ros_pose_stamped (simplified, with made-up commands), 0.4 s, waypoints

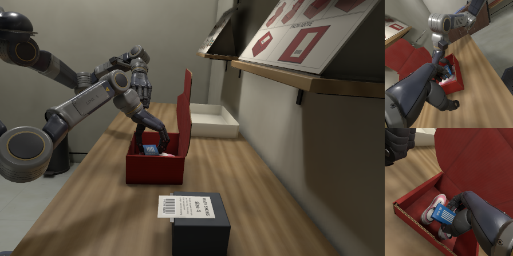R 556 31 871, 0 -1 -100, 98 21 0, 40, tips 13 18 124, 21 73 126, 4 74 125, -12 73 122, -27 70 109. L 480 196 962, -5 -19 -98, -23 96 -17, 69, tips 15 -5 124, 21 -89 126, 4 -89 125, -12 -89 122, -27 -88 110. Base. Camera 599 -745 1193, 11 95 -30, 99 -9 9
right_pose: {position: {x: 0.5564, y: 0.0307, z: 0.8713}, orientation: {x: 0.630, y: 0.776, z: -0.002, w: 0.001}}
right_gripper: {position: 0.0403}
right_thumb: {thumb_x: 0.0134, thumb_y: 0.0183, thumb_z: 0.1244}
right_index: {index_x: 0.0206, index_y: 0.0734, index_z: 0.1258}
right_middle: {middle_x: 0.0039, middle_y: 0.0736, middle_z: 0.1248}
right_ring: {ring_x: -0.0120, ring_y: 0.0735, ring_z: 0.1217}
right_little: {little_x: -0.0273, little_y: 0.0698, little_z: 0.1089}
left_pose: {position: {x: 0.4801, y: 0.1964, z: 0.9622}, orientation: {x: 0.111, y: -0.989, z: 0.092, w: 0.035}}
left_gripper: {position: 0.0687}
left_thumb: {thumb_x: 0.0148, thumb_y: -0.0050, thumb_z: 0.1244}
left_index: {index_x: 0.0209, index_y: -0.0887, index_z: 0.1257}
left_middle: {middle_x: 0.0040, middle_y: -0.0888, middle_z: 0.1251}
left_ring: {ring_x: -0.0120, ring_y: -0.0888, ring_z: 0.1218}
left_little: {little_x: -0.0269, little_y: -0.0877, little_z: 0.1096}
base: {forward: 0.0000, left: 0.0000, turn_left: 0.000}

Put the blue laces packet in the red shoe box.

right_pose: {position: {x: 0.5569, y: 0.0303, z: 0.8646}, orientation: {x: 0.631, y: 0.776, z: -0.001, w: 0.001}}
right_gripper: {position: 0.0253}
right_thumb: {thumb_x: 0.0144, thumb_y: 0.0293, thumb_z: 0.1224}
right_index: {index_x: 0.0204, index_y: 0.0679, index_z: 0.1250}
right_middle: {middle_x: 0.0040, middle_y: 0.0700, middle_z: 0.1239}
right_ring: {ring_x: -0.0126, ring_y: 0.0714, ring_z: 0.1219}
right_little: {little_x: -0.0273, little_y: 0.0697, little_z: 0.1089}
left_pose: {position: {x: 0.4802, y: 0.1967, z: 0.9621}, orientation: {x: 0.111, y: -0.989, z: 0.091, w: 0.035}}
left_gripper: {position: 0.0691}
left_thumb: {thumb_x: 0.0150, thumb_y: -0.0055, thumb_z: 0.1243}
left_index: {index_x: 0.0210, index_y: -0.0886, index_z: 0.1257}
left_middle: {middle_x: 0.0040, middle_y: -0.0896, middle_z: 0.1249}
left_ring: {ring_x: -0.0120, ring_y: -0.0890, ring_z: 0.1217}
left_little: {little_x: -0.0278, little_y: -0.0914, little_z: 0.1082}
